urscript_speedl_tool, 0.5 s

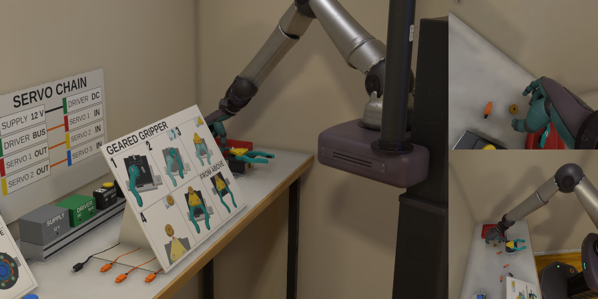R -45 597 1925, 1 100 0, -90 1 43, 39, tips 15 9 124, 15 84 126, 7 43 74, -10 41 66, -21 40 60. Base. Camera 650, 0 30 95, 100 1 0

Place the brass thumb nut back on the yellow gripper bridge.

speedl(in_tool([0.001, -0.001, 0.003, 0.00, 0.00, 0.00]), a=5)
rq_move(193)
set_thumb([0.000, 0.024, 0.000])
set_index([0.000, -0.022, 0.000])
set_middle([0.000, 0.000, 0.000])
set_ring([0.000, 0.000, 0.000])
set_little([0.000, 0.000, 0.000])
set_base([0.000, 0.000, 0.000])
